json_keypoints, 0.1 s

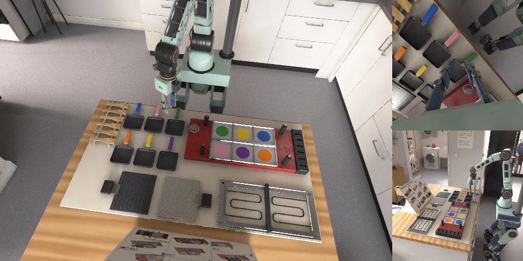R 380 -100 116, -1 -3 -100, -88 47 0, 40. Base. Camera 1036 79 892, -57 -5 -82, -13 99 4
{"arm": {"points": [381.7, -96.9, 236.1, 406.7, -114.2, 116.2, 353.9, -86.4, 116.1]}, "base": [0.0, 0.0, 0.000]}

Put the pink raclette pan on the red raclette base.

{"arm": {"points": [371.4, -121.3, 227.1, 389.9, -145.8, 107.3, 349.8, -101.6, 107.0]}, "base": [-0.1, -0.1, 0.000]}
